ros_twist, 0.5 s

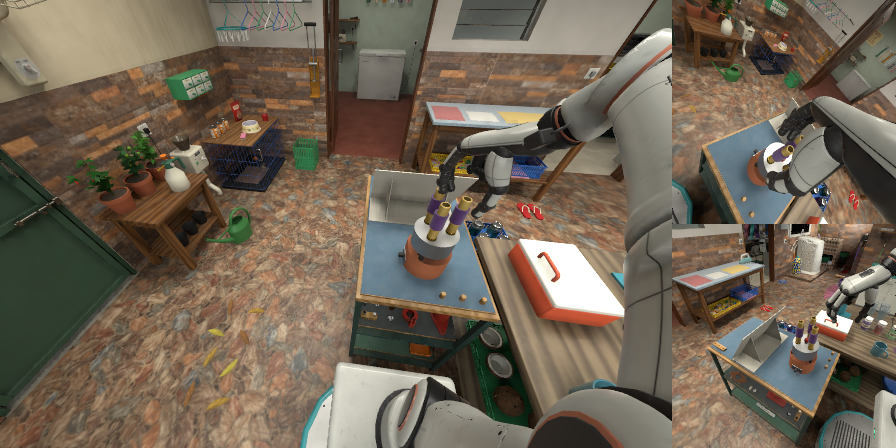R 466 -72 468, 0 0 -100, 89 46 1, 75, tips 21 19 177, 34 114 178, 9 115 178, -14 57 94, -31 55 84. Base. Camera 21 166 790, 70 9 -70, 13 -99 0

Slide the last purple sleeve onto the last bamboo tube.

twist: {linear: {x: -0.033, y: 0.005, z: 0.014}, angular: {x: 0.00, y: 0.00, z: 0.00}}
gripper: {position: 0.075}
thumb: {thumb_x: 0.000, thumb_y: 0.000, thumb_z: 0.000}
index: {index_x: 0.000, index_y: 0.000, index_z: 0.000}
middle: {middle_x: 0.000, middle_y: 0.000, middle_z: 0.000}
ring: {ring_x: 0.000, ring_y: 0.000, ring_z: 0.000}
little: {little_x: 0.000, little_y: 0.000, little_z: 0.000}
cmd_vel: {linear: {x: 0.000, y: 0.000}, angular: {z: 0.000}}
